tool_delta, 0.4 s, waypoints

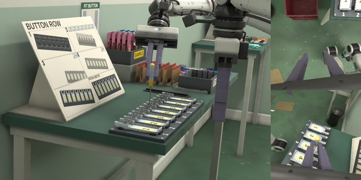R 64 249 1292, -8 73 -68, -99 0 11, 12. L 201 257 953, 0 100 0, 18 0 98, 51. Base. Camera 379, 1 22 97, 100 -6 0

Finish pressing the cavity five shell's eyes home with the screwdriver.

R453483457501500500488 L500500500500500500500 B500500500
